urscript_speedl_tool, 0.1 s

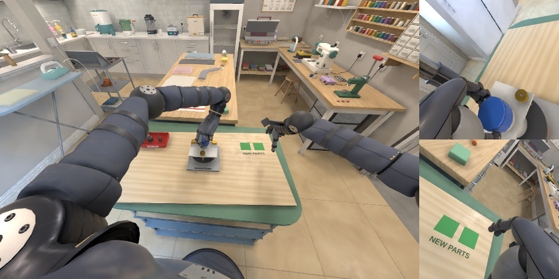R 293 481 465, 0 100 0, 13 0 99, 96, tips 15 -12 123, 24 105 124, 6 106 125, -10 40 66, -22 39 60. L -23 487 470, 0 100 0, 61 1 79, 45, tips 11 -18 124, 23 -81 126, 5 -76 125, -10 -42 57, -22 -41 52. Base. Head 22 46. Camera 645, 0 72 70, 100 0 0

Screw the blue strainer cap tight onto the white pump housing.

speedl(in_tool([-0.005, 0.001, 0.001, 0.00, 0.00, 0.00]), a=5) # right
rq_move(0) # right
set_thumb([0.000, 0.000, 0.000]) # right
set_index([0.000, 0.000, 0.000]) # right
set_middle([0.000, 0.000, 0.000]) # right
set_ring([0.000, 0.000, 0.000]) # right
set_little([0.000, 0.000, 0.000]) # right
speedl(in_tool([-0.005, 0.006, 0.000, 0.00, 0.00, 0.00]), a=5) # left
rq_move(170) # left
set_thumb([0.003, -0.043, -0.008]) # left
set_index([0.000, 0.000, 0.000]) # left
set_middle([-0.003, 0.019, -0.003]) # left
set_ring([0.000, 0.000, 0.000]) # left
set_little([0.000, -0.002, -0.011]) # left
set_base([0.000, 0.000, 0.00])
set_head([0.00, 0.00])
